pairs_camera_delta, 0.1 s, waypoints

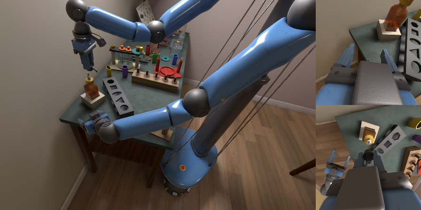R -321 -186 711, -15 69 71, 17 -69 70, 28. L -313 59 705, -65 -17 74, 73 -41 54, 76. Base. Camera 1439, 15 -69 -71

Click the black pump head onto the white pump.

R: position x=-16 y=+0 z=+9 rotation rx=-0.3 ry=+1.8 rz=+2.3 grip=-28 | L: position x=+0 y=+0 z=+1 rotation rx=-0.2 ry=+0.0 rz=-0.3 | base forward=+0 left=+0 turn_left=+0.0
